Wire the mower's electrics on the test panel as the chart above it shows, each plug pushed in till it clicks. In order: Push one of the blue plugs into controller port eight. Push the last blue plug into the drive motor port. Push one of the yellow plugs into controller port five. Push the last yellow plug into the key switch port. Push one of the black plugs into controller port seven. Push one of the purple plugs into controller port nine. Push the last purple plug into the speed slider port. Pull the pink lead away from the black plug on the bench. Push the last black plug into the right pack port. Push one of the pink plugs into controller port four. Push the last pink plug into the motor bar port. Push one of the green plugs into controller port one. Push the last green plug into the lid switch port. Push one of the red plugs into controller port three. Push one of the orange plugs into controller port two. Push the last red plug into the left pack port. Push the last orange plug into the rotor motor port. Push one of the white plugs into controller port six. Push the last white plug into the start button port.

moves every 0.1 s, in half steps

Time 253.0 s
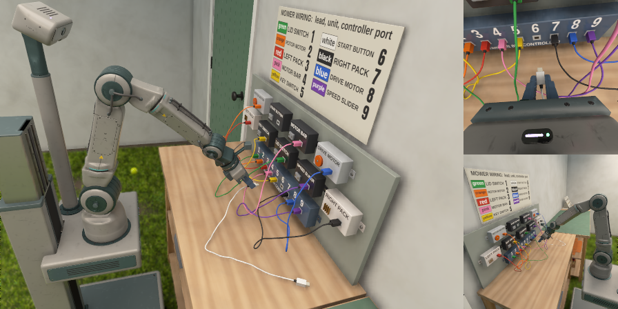C529 R533660479564575519528500404017e424567455

R600532534
R580524521
R551512511
R524504501
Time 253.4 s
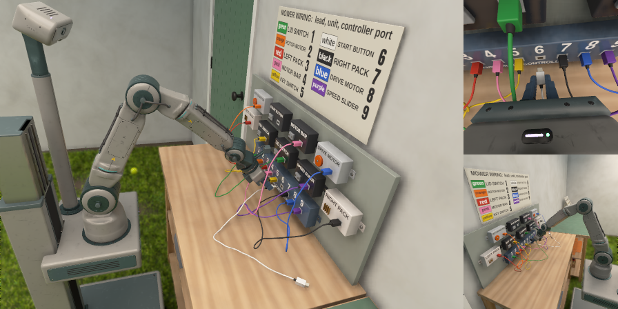C529 R550665485564575519528500404017e440573460

R507500497
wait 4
R500500500
hold
hold
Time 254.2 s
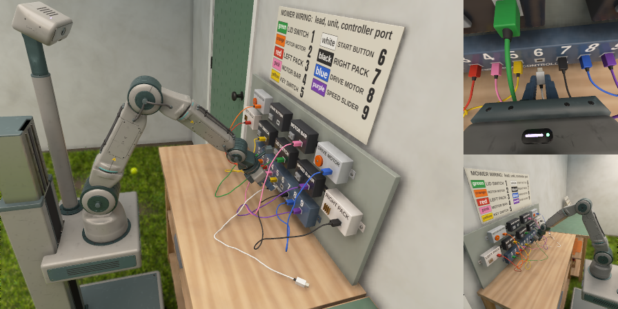C529 R550665485564575519528500404017e441573460

R502498500
R504494501
R508492501
R510492503
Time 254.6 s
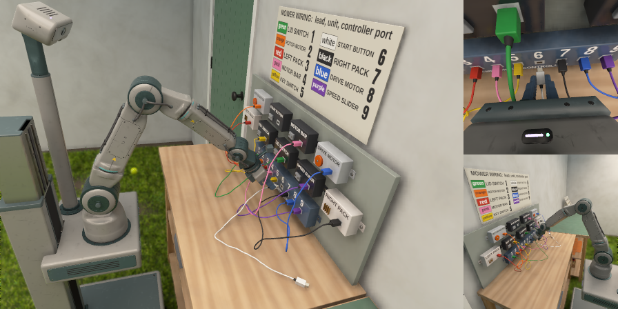C529 R552664485564575519528500404017e441573460

R510496503
R510500503
R512502504
R512504504
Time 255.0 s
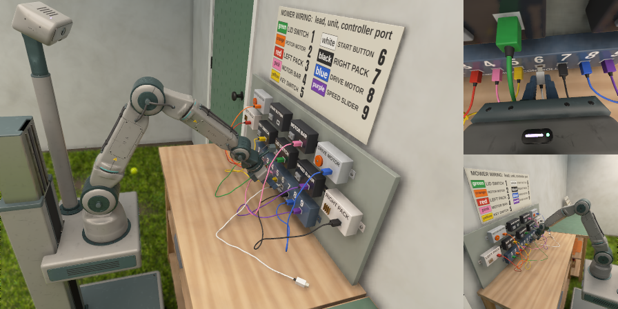C529 R554664486564575519528500404017e442574461

R512504504
R512502502
R512502502
R514500502
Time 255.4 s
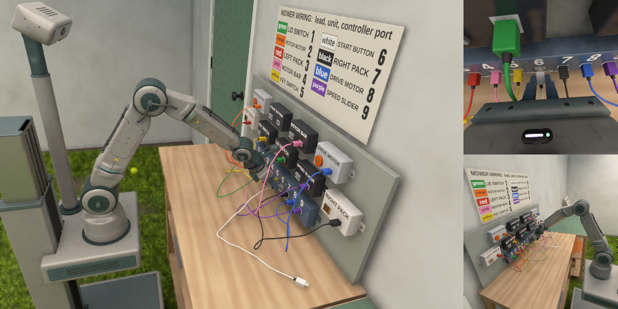C529 R555665486564575519528500404017e444575462

R518498505
R516498504
R517498506
R521498507
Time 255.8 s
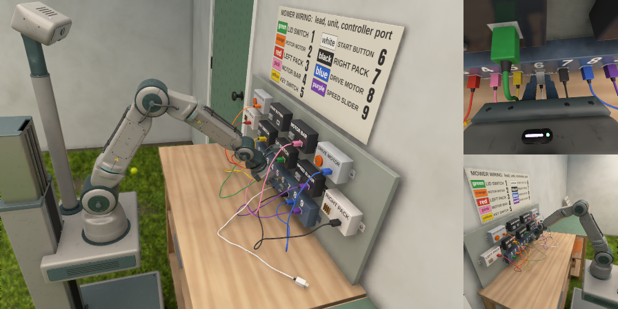C529 R557665486563576518528500404017e445576463

R525500508
R521498507
hold
hold
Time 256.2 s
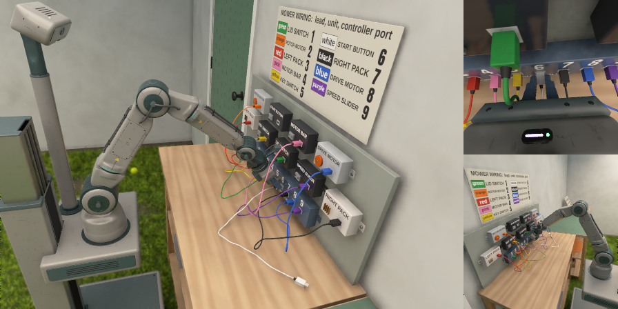C529 R557665486562576518528500404017e446577463

R504502501500500498500
R504500501
hold
R506500501500500498500
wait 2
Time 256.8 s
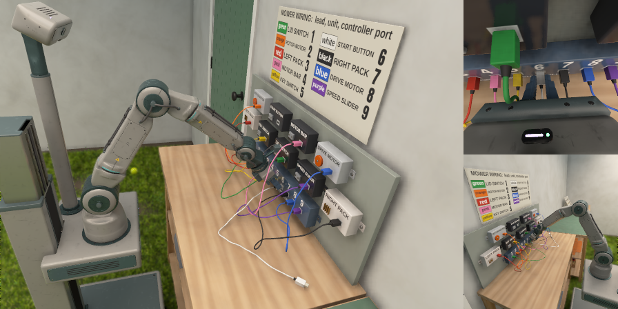C529 R557665486563576518528500404017e446576463

R502500500500500500500
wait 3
R500500500
hold
hold
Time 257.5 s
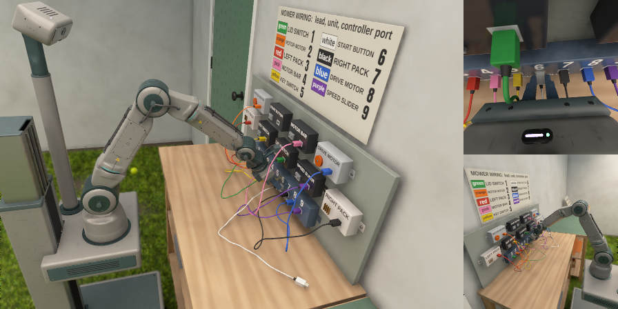C529 R557665486563576518528500404017e446576463

hold
R500500500500500500513
hold
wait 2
R498496500
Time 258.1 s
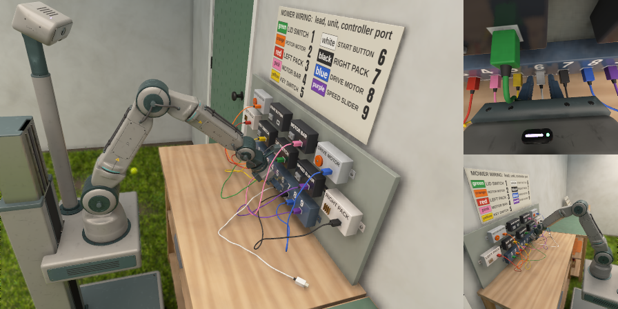C529 R557665486563576518528500404030e446576463

R483480494501500496500
R461460488
R434438479
R413430473
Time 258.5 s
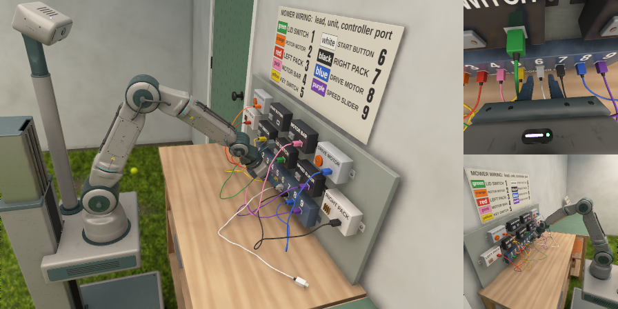C529 R550658484564574518528500404030e436571460

R396434463
R387446456502500502500
R389462440499502506500
R394476424498504512500
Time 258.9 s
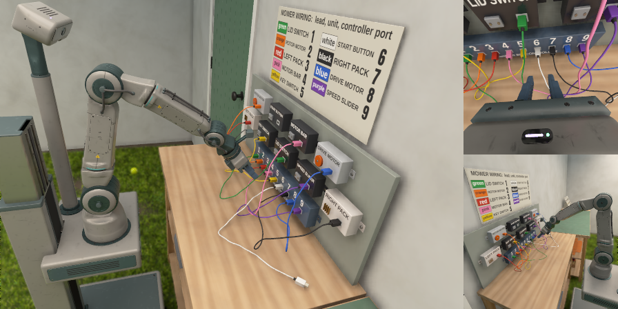C529 R528646475564575518528500404030e412564454

R404488408495506523500
R414496393491508533500
R435504378490512539500
R454510370493514537500
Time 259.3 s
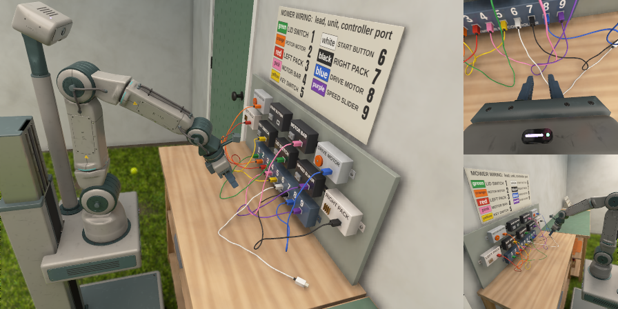C529 R511645454549586511522500402030e400564450

R479516366494514531500
R499518365497514522500
R519522365499514510500
R533524369500514500500
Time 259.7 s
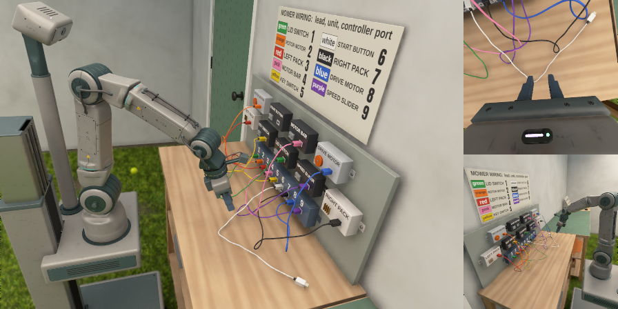C529 R509648427536593506513501401030e409564449

R550526378500512488500
R565528384501512478500
R580532392500514470500
R590536404499514465500
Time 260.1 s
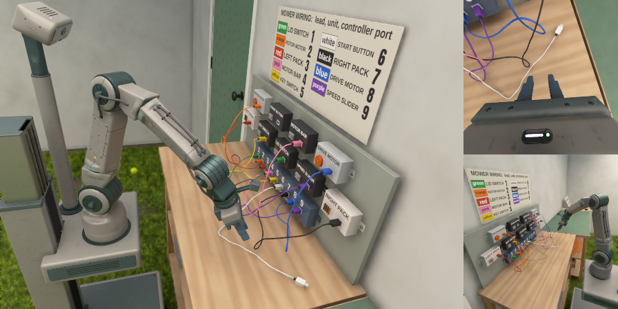C529 R520653406545589504505501400030e426567444

R602542426499512462500
R605546444499510462500
R587544468498508473500
R562534489
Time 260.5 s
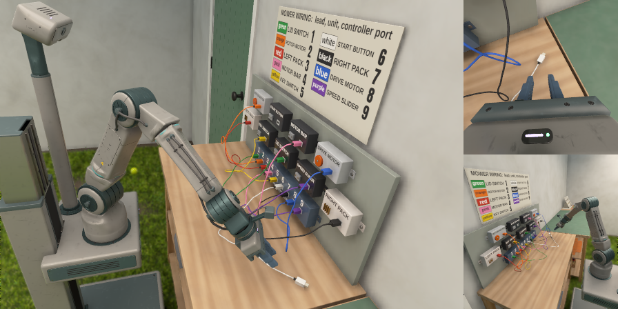C529 R542663391567575499497501400030e440574435

R534518503499502494500
hold
hold
hold
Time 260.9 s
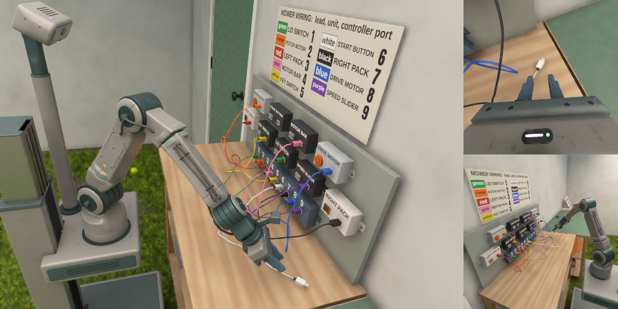C529 R546665391569573498496501400030e443576433

hold
hold
hold
R520512501500506502506
R538524501500514502500
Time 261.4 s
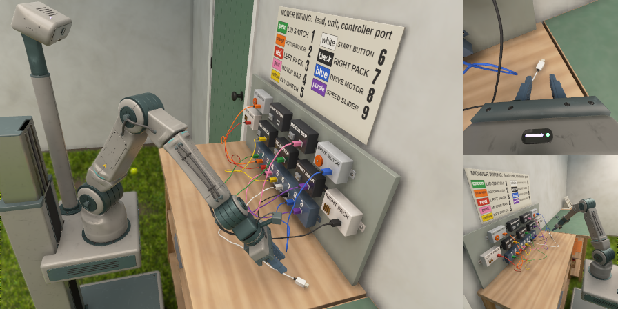C529 R548667391568573496494501400036e444577433

R552536501500524502500
R551540497500532502500
R551544497500530502500
R547548499498522502500
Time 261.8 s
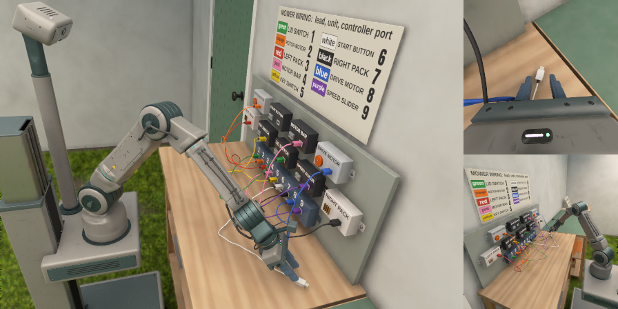C529 R559676391565575483474501403036e456583438

R533546499498512502500
R520538499
R508522499
hold
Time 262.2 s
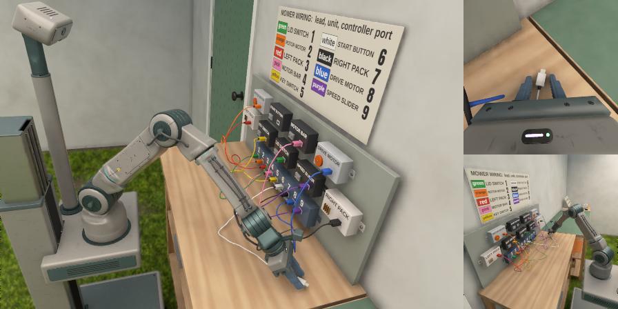C529 R563682391564575481471500404036e462588438

R500500500
hold
hold
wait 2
R500500500500500500464
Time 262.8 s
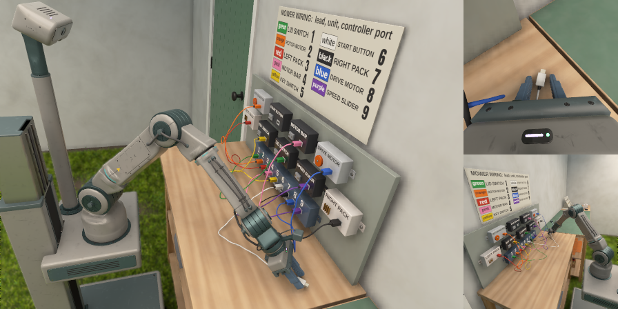C529 R563682391564575481471500404036e462589438

hold
hold
hold
R492490497
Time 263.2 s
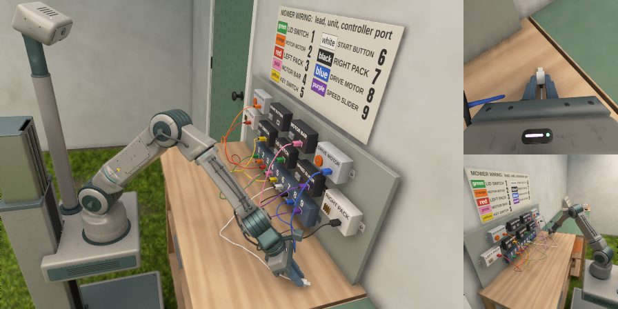C529 R563682391564575481471500404017e462589438

R479474491
R453452487501498504500
R425436489504492513500
R404428507507488523500
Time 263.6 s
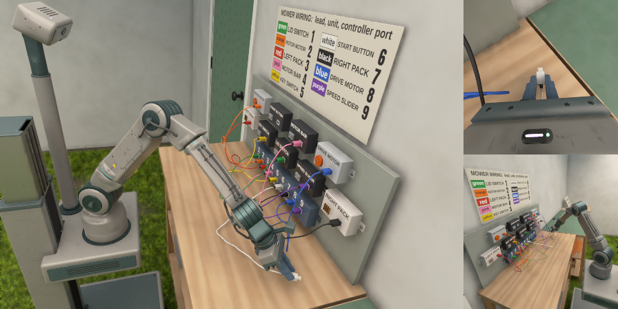C529 R551672389560578484475500403017e456583440

R397424528508486529500
R399426554507484533500
R405428571506482531500
R417430587504482527500
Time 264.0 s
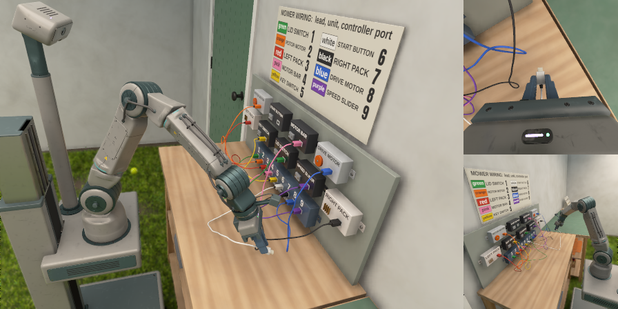C529 R532657400544589493486500401017e440573449

R429432599503482523500
R440434607503484519500
R450436612502484512500
R457438617501484506500
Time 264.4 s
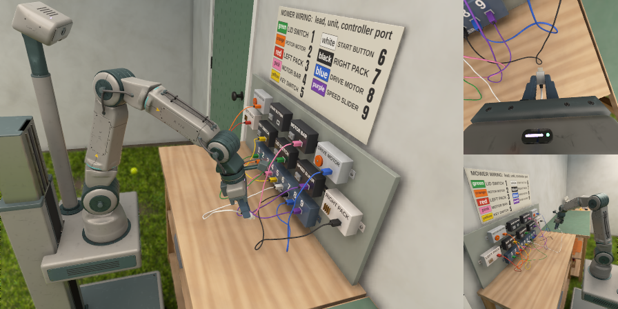C529 R520644421535594499497500400017e422566453

R465438620500484502500
R474440624500484498500
R482442625501486492500
R488444628502486488500
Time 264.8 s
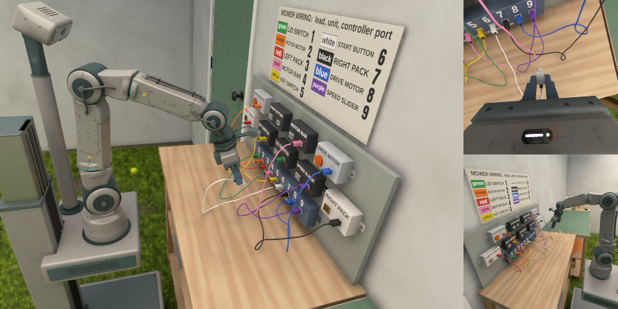C529 R514632446538592502507500400017e407564450

R494444628502486486500
R504446628502486484500
R512448629505486480500
R520450630505486477500
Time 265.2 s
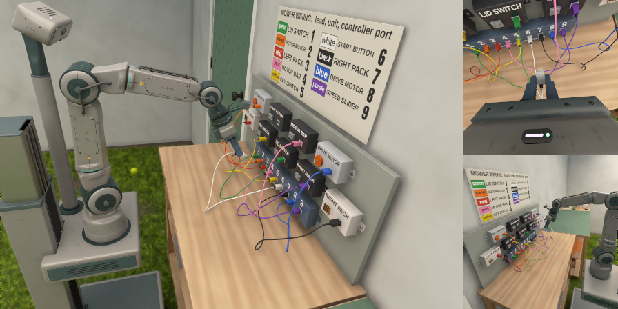C529 R515621472549587508517500401017e401564448

R528450629506486475500
R540454627506486475500
R555458623508486475500
R571466609507488479500
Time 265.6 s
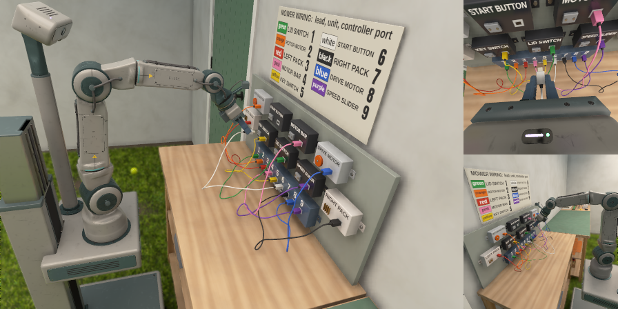C529 R524611498562577517526500403017e406564453

R588476593
R589488569501498494500
R579498544
R552500519
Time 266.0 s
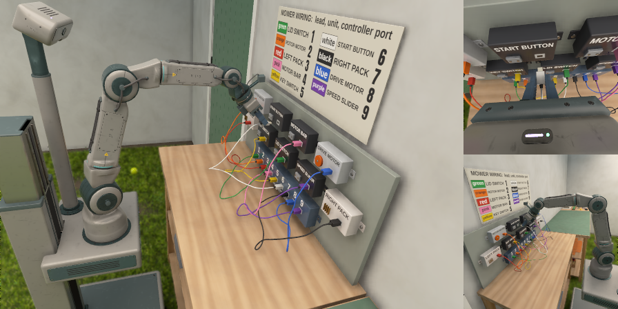C529 R541609511564574518528500404017e421567465

R523498505
hold
hold
hold
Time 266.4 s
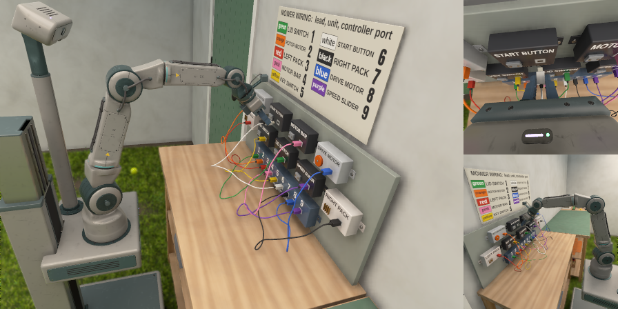C529 R542609511565574519528500404017e423568467

R502502498
hold
hold
hold
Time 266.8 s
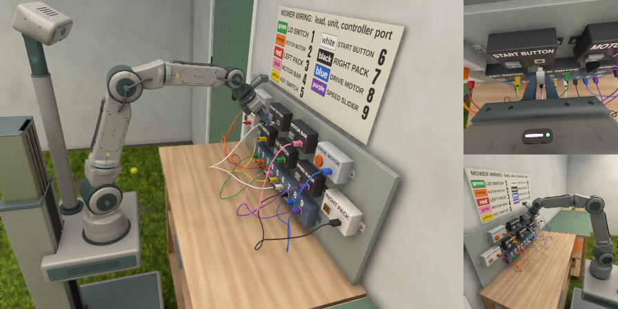C529 R543609511565574519528500404017e423568467

hold
hold
hold
hold
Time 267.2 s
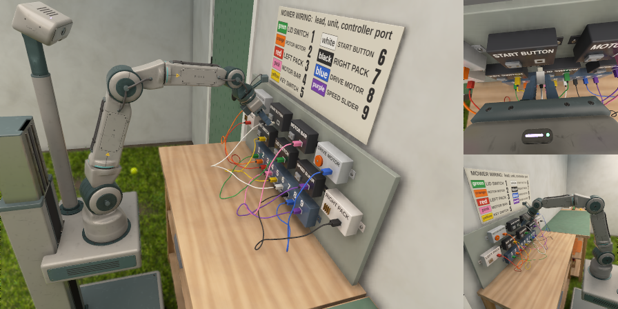C529 R543609511565574519528500404017e423568467

hold
hold
hold
hold
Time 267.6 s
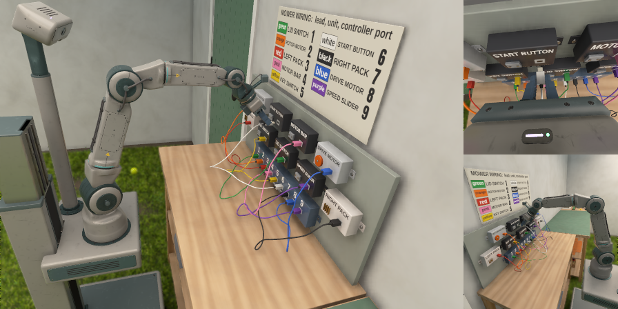C529 R543609511565574519528500404017e423568467

hold
R502496500
R506494503
R510494503
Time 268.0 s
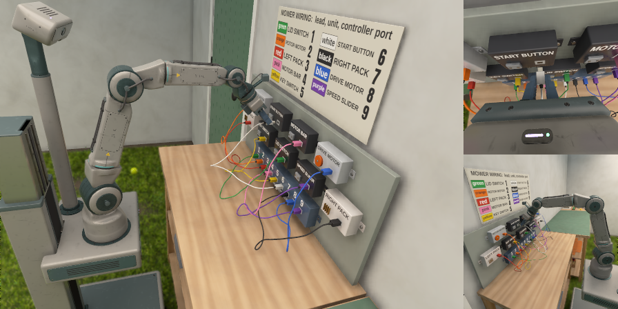C529 R543608512564574519528500404017e424568467

R512498504
R512498502
hold
R504500501
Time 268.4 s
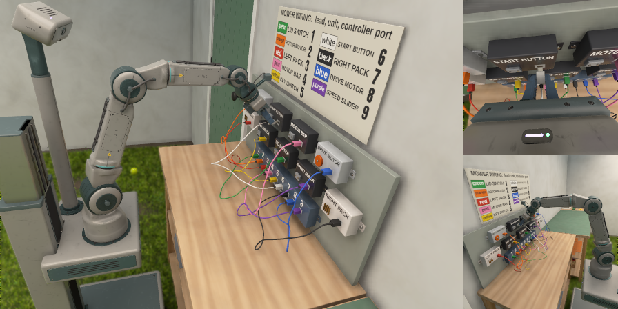C529 R545608512565574519528500404017e426569468

R504502503
R506502503
R506502501e503502510
R506502501
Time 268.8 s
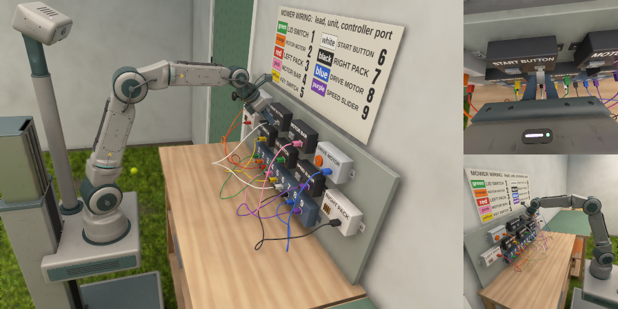C529 R546609512564574519528500404017e427569469

hold
R506500501
R506500501
R500500500
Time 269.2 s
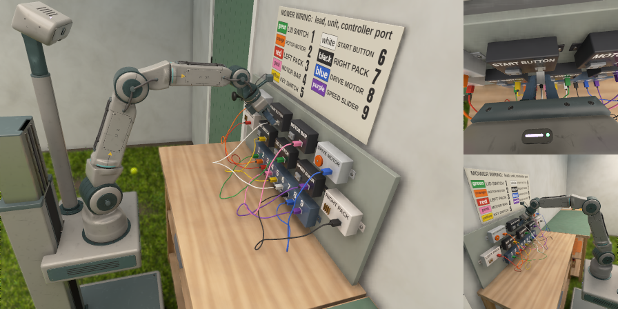C529 R547609513564574519528500404017e427569470

hold
hold
hold
hold
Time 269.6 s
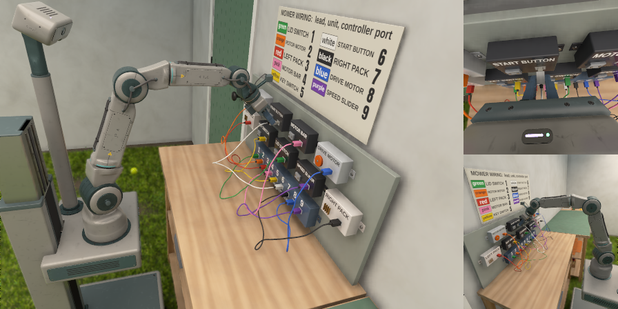C529 R547609513564574519528500404017e427569470

hold
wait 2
R504500501
R508500501
R510500501
